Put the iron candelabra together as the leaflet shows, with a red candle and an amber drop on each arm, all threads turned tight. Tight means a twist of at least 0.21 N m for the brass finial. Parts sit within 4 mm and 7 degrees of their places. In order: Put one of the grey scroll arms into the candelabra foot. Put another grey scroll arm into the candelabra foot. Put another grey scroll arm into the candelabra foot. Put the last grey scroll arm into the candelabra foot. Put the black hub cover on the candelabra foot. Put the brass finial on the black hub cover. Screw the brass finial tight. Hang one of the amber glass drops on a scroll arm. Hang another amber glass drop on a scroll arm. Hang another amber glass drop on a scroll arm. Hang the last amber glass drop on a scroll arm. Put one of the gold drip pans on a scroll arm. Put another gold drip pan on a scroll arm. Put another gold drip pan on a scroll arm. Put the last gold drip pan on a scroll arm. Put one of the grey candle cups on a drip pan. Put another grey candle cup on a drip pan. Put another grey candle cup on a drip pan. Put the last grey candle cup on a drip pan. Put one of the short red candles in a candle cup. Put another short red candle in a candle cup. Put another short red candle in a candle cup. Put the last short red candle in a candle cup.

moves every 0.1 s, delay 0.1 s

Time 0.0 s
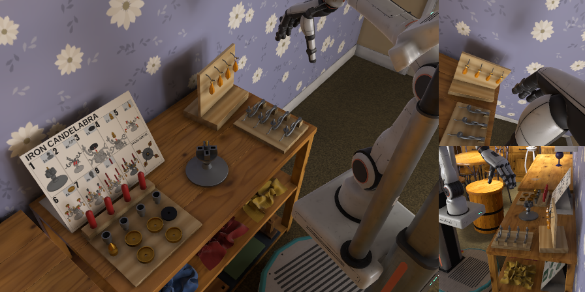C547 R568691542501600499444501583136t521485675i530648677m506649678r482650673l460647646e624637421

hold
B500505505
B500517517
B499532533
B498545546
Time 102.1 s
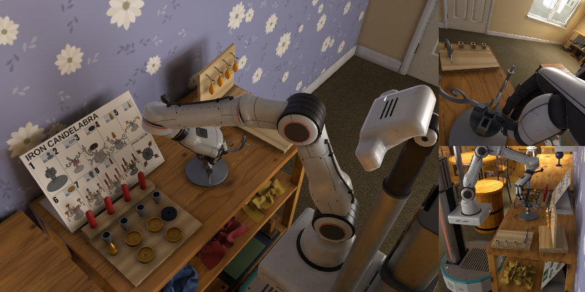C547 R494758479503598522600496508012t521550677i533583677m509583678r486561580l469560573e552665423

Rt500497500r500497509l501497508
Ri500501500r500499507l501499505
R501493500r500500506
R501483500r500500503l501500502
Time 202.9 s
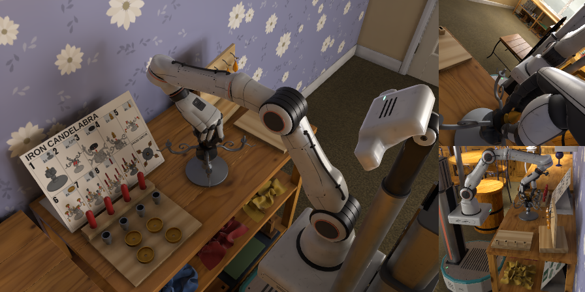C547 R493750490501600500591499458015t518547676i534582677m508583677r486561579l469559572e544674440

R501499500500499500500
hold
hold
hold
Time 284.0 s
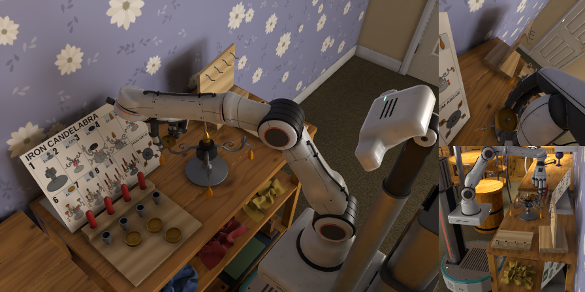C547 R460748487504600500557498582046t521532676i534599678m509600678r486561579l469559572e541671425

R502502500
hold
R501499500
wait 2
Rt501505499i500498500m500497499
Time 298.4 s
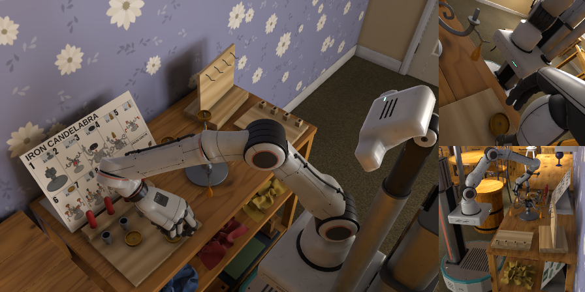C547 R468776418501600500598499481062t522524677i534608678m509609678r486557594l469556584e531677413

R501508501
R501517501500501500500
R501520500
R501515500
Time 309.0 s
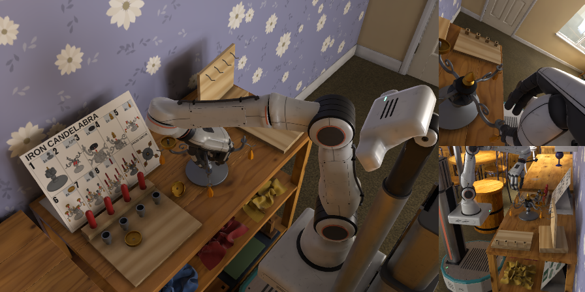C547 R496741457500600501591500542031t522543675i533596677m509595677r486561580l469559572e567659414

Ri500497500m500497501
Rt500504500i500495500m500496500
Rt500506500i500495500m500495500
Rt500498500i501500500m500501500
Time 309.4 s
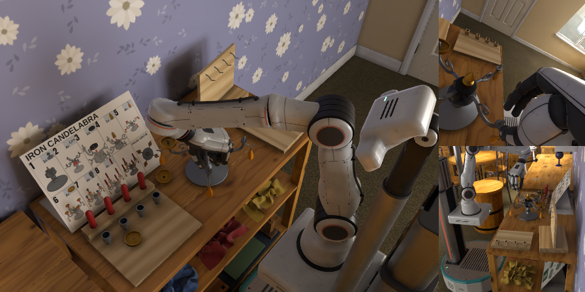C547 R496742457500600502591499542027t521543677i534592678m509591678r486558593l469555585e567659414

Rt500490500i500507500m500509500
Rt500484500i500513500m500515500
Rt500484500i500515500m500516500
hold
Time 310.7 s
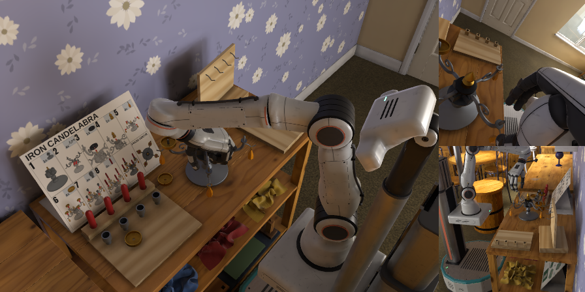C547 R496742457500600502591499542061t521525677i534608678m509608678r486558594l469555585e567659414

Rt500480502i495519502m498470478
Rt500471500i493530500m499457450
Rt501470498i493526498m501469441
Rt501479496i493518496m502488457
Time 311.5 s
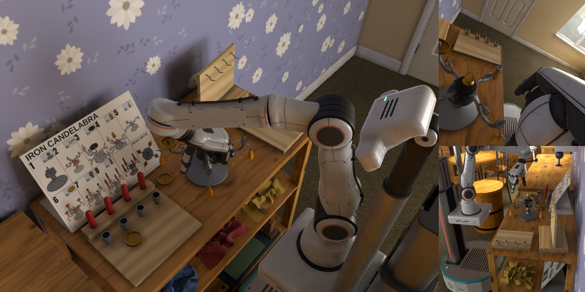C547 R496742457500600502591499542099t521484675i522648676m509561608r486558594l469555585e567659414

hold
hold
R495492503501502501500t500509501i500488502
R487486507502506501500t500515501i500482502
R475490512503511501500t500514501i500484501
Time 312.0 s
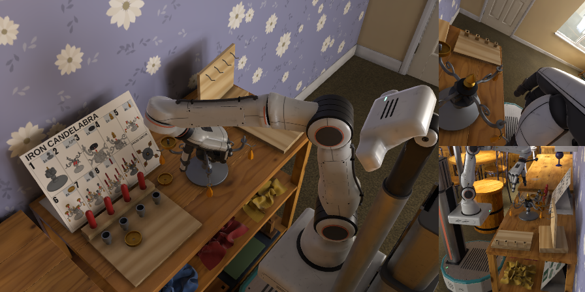C547 R494739458499600503592499540089t521491677i521640678m509562605r486558594l469555585e566659415

R465499517505514502500t500512500i500488500
R460512519506516502500t500512500i500488500
R461523518506516501500t500512500i500488500
R464533518506514501500t500511500i500488500
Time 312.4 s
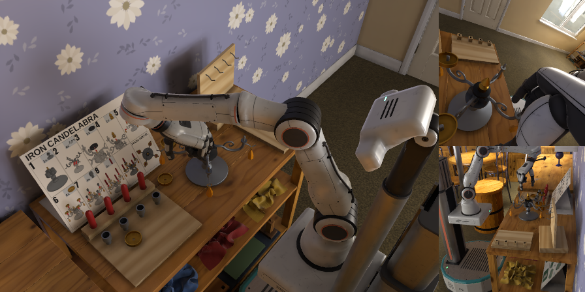C547 R478741465500599510598498519062t522508677i521621678m509562605r486558594l469555585e549665420

R466539516506513502500t500510500i500495500
R468543515506512502500t500501500i500499500
R471546514505511501500t500501500i500495500m500500499r500500499l501500499
R475548512504510501500i500498500m500499500r500499500l501500500
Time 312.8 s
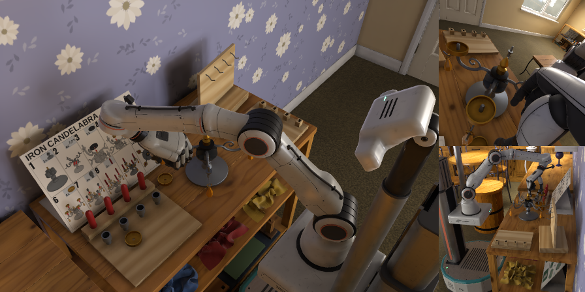C547 R465756472503598518600497501049t522518677i521614678m509562605r486558594l469555585e529680427

R479548510504508502500t500504500
R486537507503505502500t500501500i500499500m500500501
R492525505501503502500t500505500i500495500m500500498r500500499l500501498
R496512503t500501500i500499500m500501500r500501500l500501500
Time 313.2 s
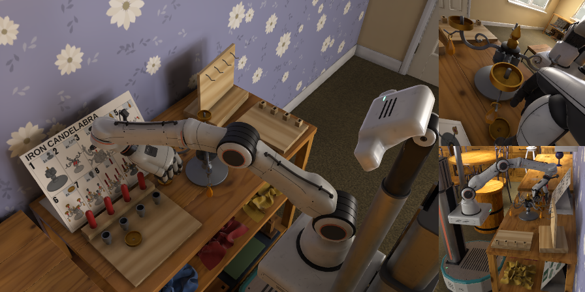C547 R456776476506597523599497488046t522519677i521611678m509561605r486557594l470555585e516696431

Rt500502500i500502500m500500501r500500501
Rr500500501l500500501
hold
R501501500
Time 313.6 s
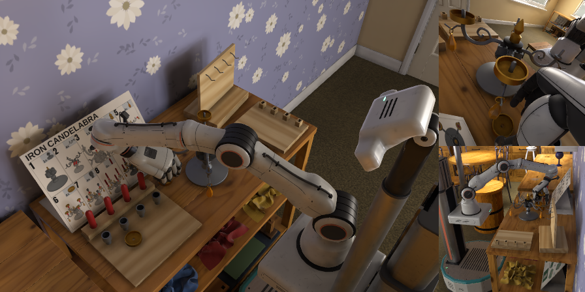C547 R455779477505597523599498487044t522521677i522611678m509562606r486557594l470556585e515698432

R501507499
R501513499501500500500
R501516500
R501514500
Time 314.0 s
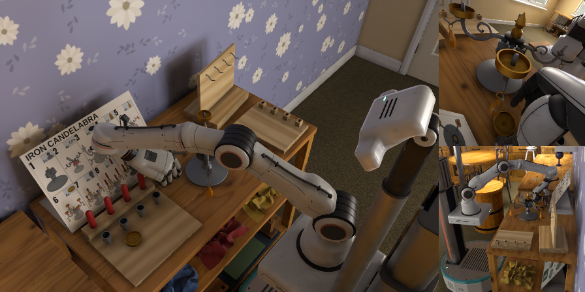C547 R455783477505597523599498487043t522521677i522611678m509562606r486557594l469556585e515699432

R501508500
hold
hold
hold
hold
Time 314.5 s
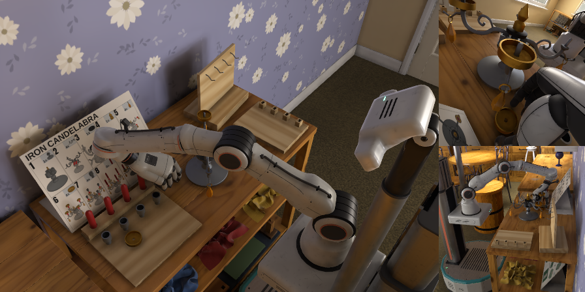C547 R455787477505597524599498487043t522521677i522611678m509562606r486557594l469556585e514700432

R502501500
R502502500
R501502500
R501499500
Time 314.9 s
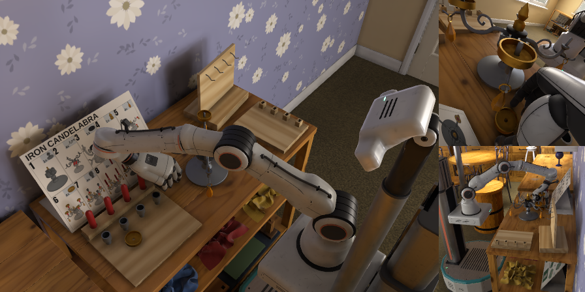C547 R455787477505597524599499487043t522521677i522611678m509562606r486557594l469556585e514700432

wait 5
Rt499500500
Rt500504500i500497500
Rt500506500i500495500
R501499500t500506500i500495500
Rt500505500i500495500
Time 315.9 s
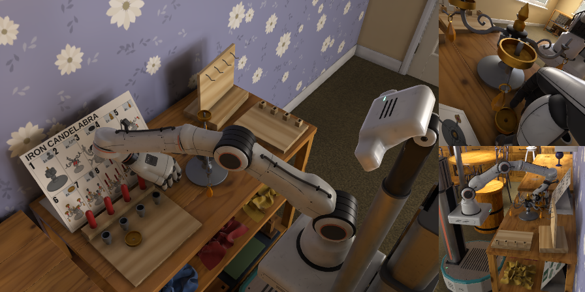C547 R455787477505597524599499487041t522523677i522609678m509562606r486557594l469556585e514700432

Rt500505500i500495500
Rt500505500i500495500
Rt499505500i499495500
Rt499505500i499495500
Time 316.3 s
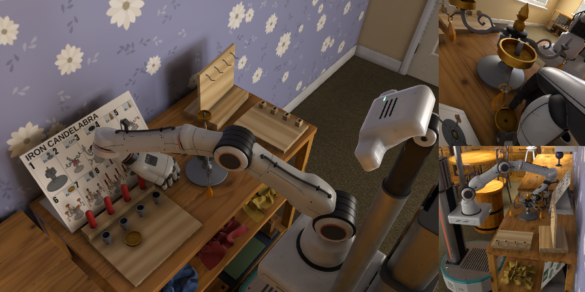C547 R455787477505597524599499487030t522531677i522603678m509562606r486557594l469556585e514700432

Rt500505499i500495499m500500499r500500499l501500499
Rt501510498i502489498m500500496r500500496l501500496
Rt501515496i502485496m500499495r500500496
Rm500500495r500500496l501501496
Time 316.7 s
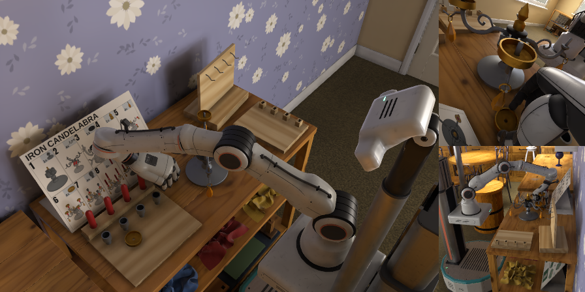C547 R455787477505597524599498487028t521532677i522601678m509562604r486557592l470556583e514700432

Rt501516497i501484497m500500495r500500496l501501496
Rm500500496r500500496
Rm500500496r500501496l500501497
R502497500m500500496r500501496l500501497
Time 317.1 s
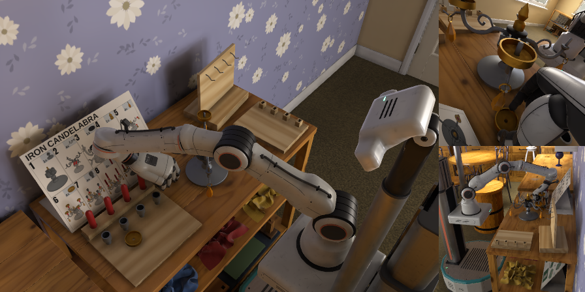C547 R455787477505597524599498487026t521533677i521600678m509561597r486557586l470557578e514700432

R503491499m500500496r500501496l500501497
R504484499m500500496r499501496l500501497
R506480498
R507482497m500502498r499502498l500501498
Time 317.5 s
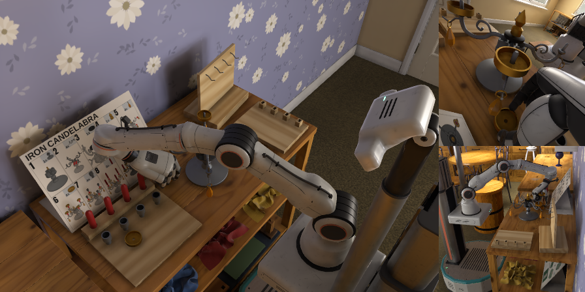C547 R456783476504597524599499487026t521533677i521600678m509561591r486558581l470559574e515698432

R506489497
R503496499500500500500m500502498r500502499
hold
hold
R506492497
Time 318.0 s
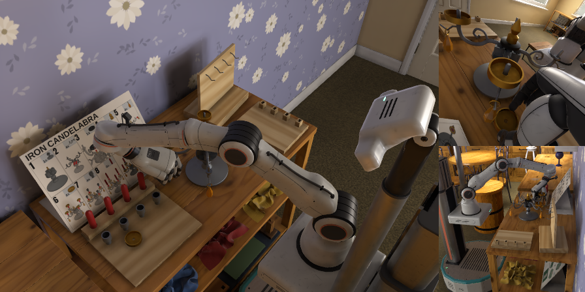C547 R457779475504597524599499487028t521533677i521600678m509564589r486560580l469559572e517695431

R511483494500500501500
R518472489
R524465486500499501500
R529459486
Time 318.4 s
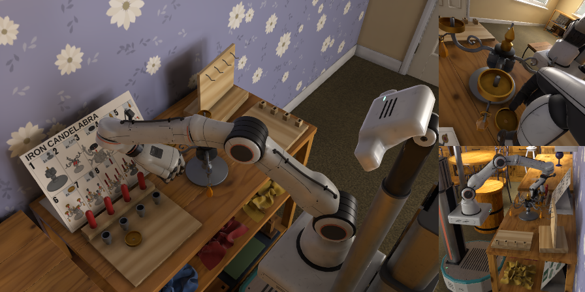C547 R461773473503597524599500487028t521533677i521600678m509564589r486560580l469559572e522688429

R531456486500500501500
R532455486
R533454485
R534455484
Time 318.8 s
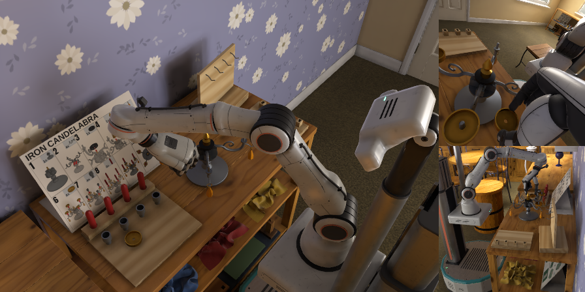C547 R472757467500597524599503489028t521533677i521600678m509564589r486560580l469559572e538672423

R535458484
R534467485501501497500
R531479487
R524496489500501496500
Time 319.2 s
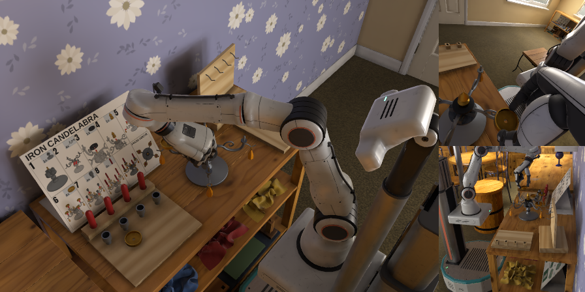C547 R488736459500597525599503489028t521533677i521600678m509564589r486560580l469559572e554663418

R517510493
R509518497
R504517499
R502510499
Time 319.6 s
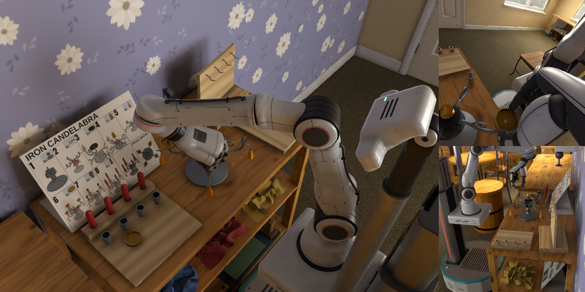C547 R495739456503597525599500488028t521533677i521600678m509564589r486560580l469559572e559661416

hold
R501499500
hold
R501500501
R501502501
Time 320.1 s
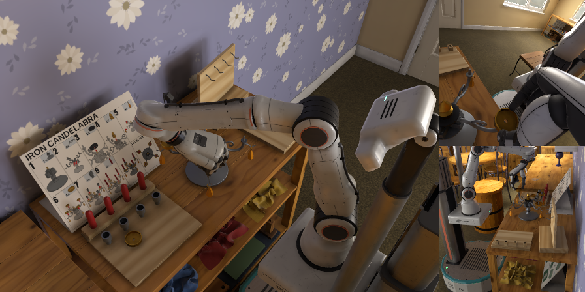C547 R495742456504597525599499488028t521533677i521600678m509564589r486560580l469559572e558661416

R501503500
R501503500
R501502500t500516497r499501499
R502503501
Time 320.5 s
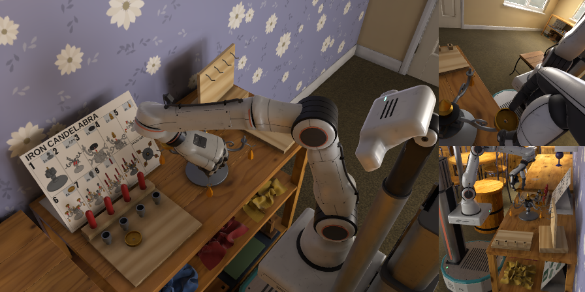C547 R495743456504597525599499488028t521533677i521600678m509564589r486560580l469559572e558662416

R502503500
R501503500
R501504500
R501505501
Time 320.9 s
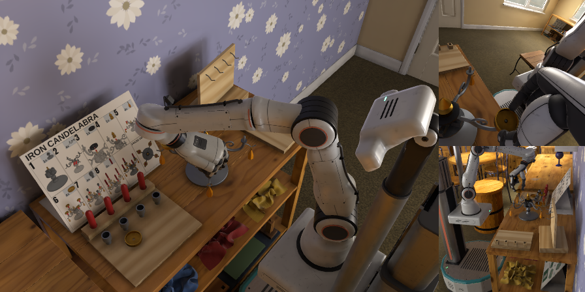C547 R495745456504597525599499488028t521533677i521600678m509564589r485561579l469559572e558662416

R501504501
R501504500500500500500
R502504500
R501504500
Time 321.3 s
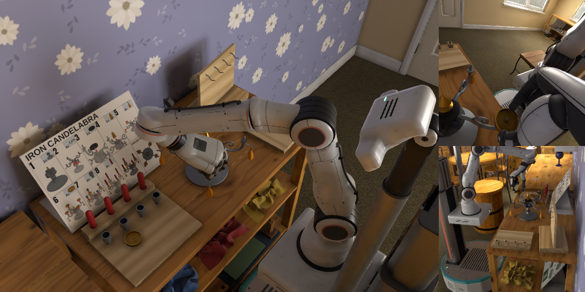C547 R495747456504597525599499488028t520533677i521600678m509564589r485561579l469559572e557662417

R501503500
R501502500
hold
hold
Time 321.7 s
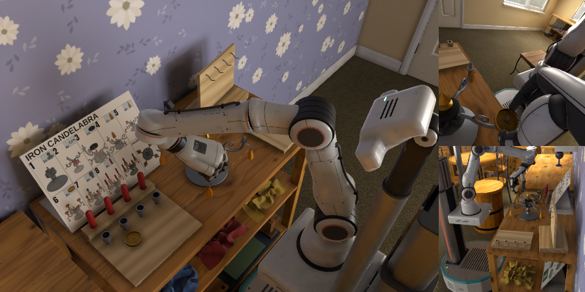C547 R495749456504597525599499488028t520533677i521600678m509564589r485561579l469559572e557662417

Rt501512498i502488498
Rt500504499i500496499
Rt500499500i500501500l500500501
Rt500499500i500501500l500500501
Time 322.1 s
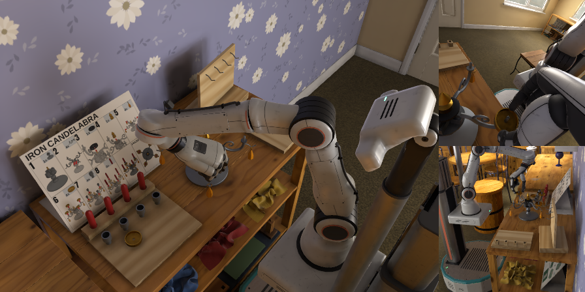C547 R495749456504597525599499488029t520532677i521601678m509564589r485561579l469559572e557662417

Rt500498500i500501500l501500500
Rt500498500i500502500l501500500
Rt500494500i500505500m500499503r500499502l501499501
Rt500491500i500509500m500499508l500500504
Rt501493500i501507500m500499508r500497508l500499505
Ri500503500m500500509r500498506l502496506
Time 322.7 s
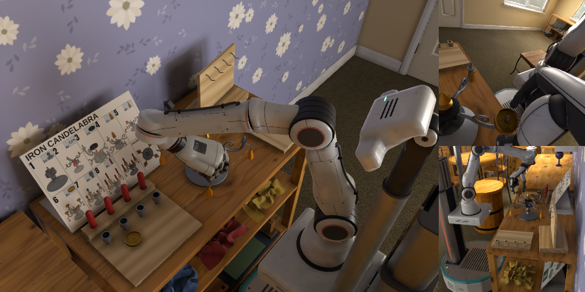C547 R495749456504597525599499488041t520524677i521610678m509563594r485560582l468559575e557662417

Rm500500508l502497507
Rm500499507r500500503
R501498500r500500503
R501490498r500500503l500500502
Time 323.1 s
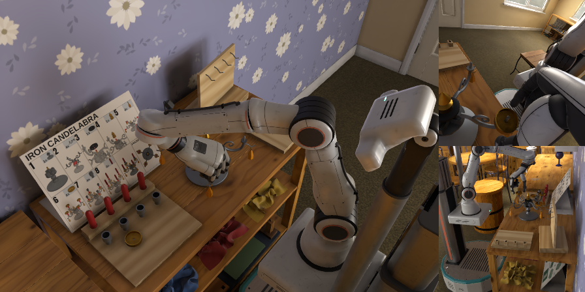C547 R495749456504597525599499488043t521522677i521611678m509562604r486558589l470556582e557662417

R501481496r500500503
R500478495r500500503l501500501
R498482494500498500500r500500503l501500501
R490490490499493500500
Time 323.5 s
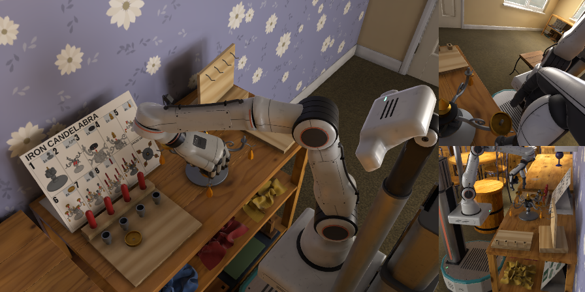C547 R495742454504597525599499488043t521522677i521611678m509561605r486557592l469556584e558661416

R482498485498487500500
R473506480497480499500
R466512476496475499500
R461515474495472499500
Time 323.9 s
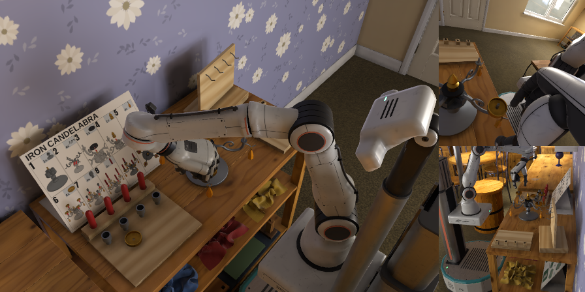C547 R487741448500598522600498508043t521522677i521611678m509561605r486557594l470556585e555662414

R460517473494471499500
R459520473495470499500
R459521474495470499500
R459522474495470498500
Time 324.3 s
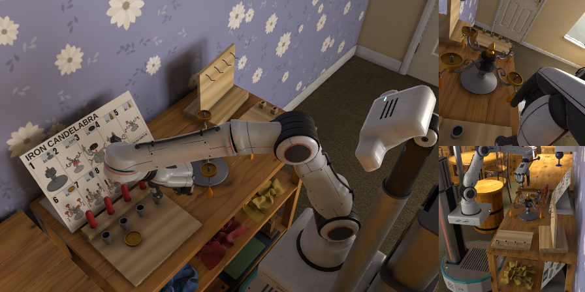C547 R466750434496599512584497554043t521522677i521611678m509561605r486557594l470556585e546666409

R459524474496470498500
R459527473496470498500
R459530474496471498500
R463532477497474498500
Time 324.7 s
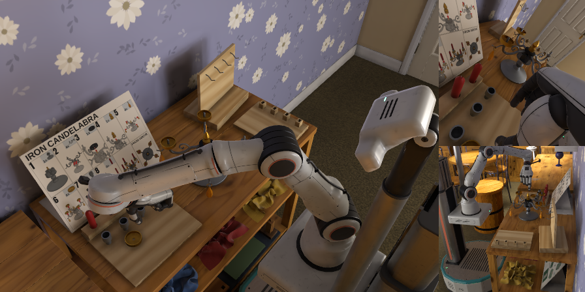C547 R450760424499600505557497582043t521522677i521611678m509561605r486557594l470556585e536673403

R471530482498479499500
R482525488499487500500
R491518494499493501500
R497510499
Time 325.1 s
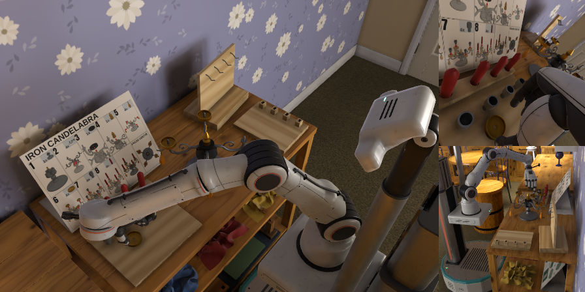C547 R437775415503600502528497596043t521522677i521611678m509561605r486557594l470556585e528680399

hold
hold
R501498500
R501500500
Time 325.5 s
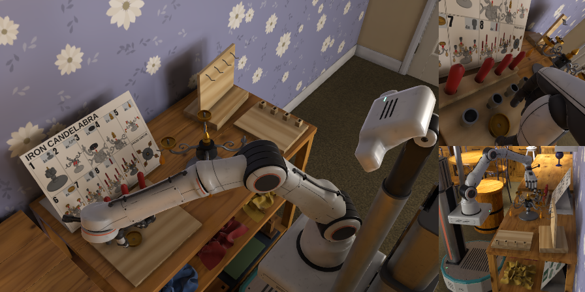C547 R436777415502600502527498596043t521522677i521611678m509561605r486557594l470556585e528680399

R502506500
R502513499
R501516499
R501514500500500501500
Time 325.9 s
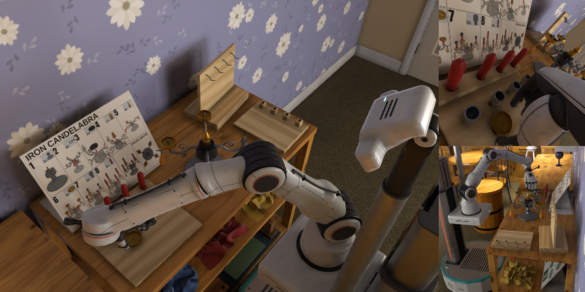C547 R436781415502600502527498596043t521522677i521611678m509561605r486557594l470556585e527681399

R502508500
hold
hold
R501498501
hold
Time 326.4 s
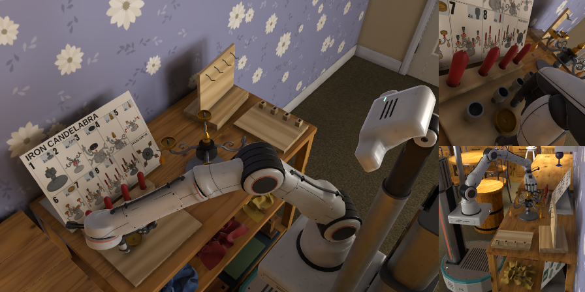C547 R436784415501600502527498596043t521522677i521611678m509561605r486557594l470556585e526681398

hold
R501500500
hold
R501501500
R501502500
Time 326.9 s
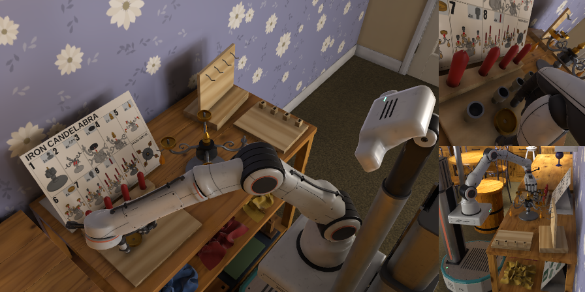C547 R436784415501600502527498596043t521522677i521611678m509561605r486557594l470556585e526681398

R501502500
R501501500
R501499500
hold
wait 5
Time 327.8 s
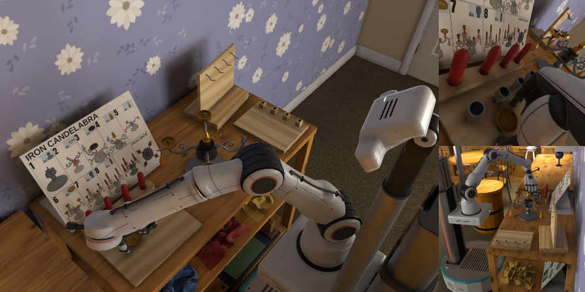C547 R436785415501600502527498596043t521522677i521611678m509561605r486557594l470556585e526682398

Rt500503500i500496500
Rt500506500i500494500
Ri500494500
Rt500505500i500494500
Rt500504500i500494500
